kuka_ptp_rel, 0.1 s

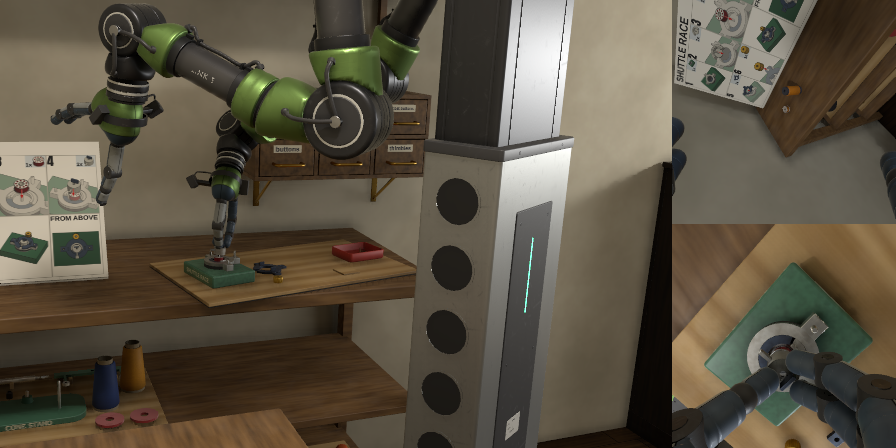R joints -7 20 54 40 -92 58, 531 -84 89, 3 9 -100, 53 -84 -6, 5, tips 0 -12 145, 12 10 147, -12 11 147. L joints 18 -17 130 3 -104 -17, 451 301 309, 77 0 -64, -64 0 -77, 126, tips 0 75 145, 12 -74 147, -12 -74 147. Torso joints 815. Base. Camera -605 1052 512, 58 -78 -23, -80 -60 5

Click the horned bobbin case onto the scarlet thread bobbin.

R: PTP_REL {A1 -0.09, A2 0.21, A3 -0.63, A4 0.01, A5 0.37, A6 -0.22}
R: GRIP(0.0)
L: PTP_REL {A1 0.03, A2 0.04, A3 -0.05, A4 0.01, A5 0.00, A6 -0.03}
